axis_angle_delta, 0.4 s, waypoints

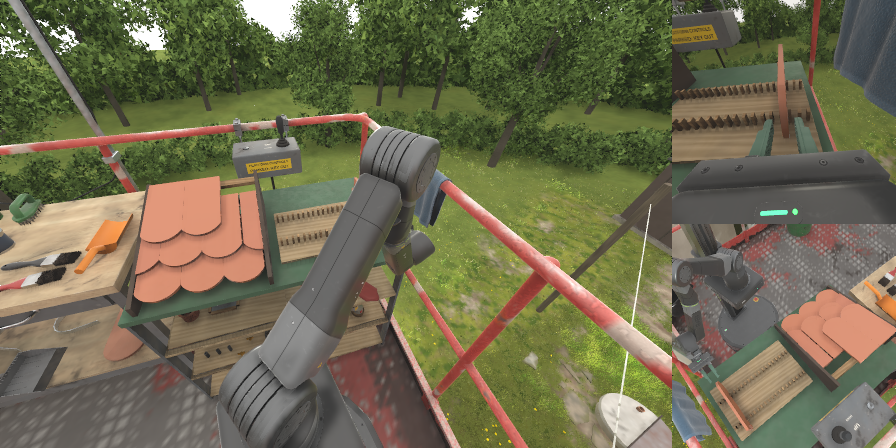R 417 -515 109, 91 -18 -38, -20 -98 0, 30. Base. Camera -96 -43 693, 67 -36 -65, -47 -88 0

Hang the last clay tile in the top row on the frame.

position: 9.8 -1.9 -0.1; rotation: -0.18 -0.12 -0.98 0.3
base: 0.0 0.0 0.0
